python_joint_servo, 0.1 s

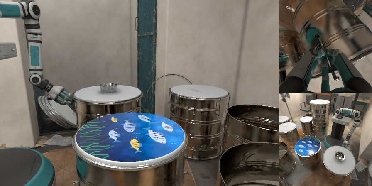R joints -60 72 116 59 -53 8, 420 280 519, 76 -5 -64, 64 -5 76, 6, tips 0 -9 146, 9 -2 147, 7 10 147, -8 10 146, -8 -2 147. Torso joints 547. Camera 470 -1038 899, 31 92 -25, 95 -32 0
arm.servo_j([-1.047, 1.250, 2.017, 1.022, -0.931, 0.147])
arm.gripper.move(0.006)
arm.move_thumb(0.000, -0.009, 0.146)
arm.move_index(0.009, -0.002, 0.147)
arm.move_middle(0.007, 0.010, 0.147)
arm.move_ring(-0.008, 0.010, 0.146)
arm.move_little(-0.008, -0.002, 0.147)
torso.move(0.547)

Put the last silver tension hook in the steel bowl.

arm.servo_j([-1.067, 1.230, 2.039, 1.040, -0.932, 0.151])
arm.gripper.move(0.000)
arm.move_thumb(0.000, -0.002, 0.142)
arm.move_index(-0.002, 0.001, 0.140)
arm.move_middle(-0.001, -0.001, 0.140)
arm.move_ring(-0.002, 0.002, 0.140)
arm.move_little(0.005, 0.001, 0.139)
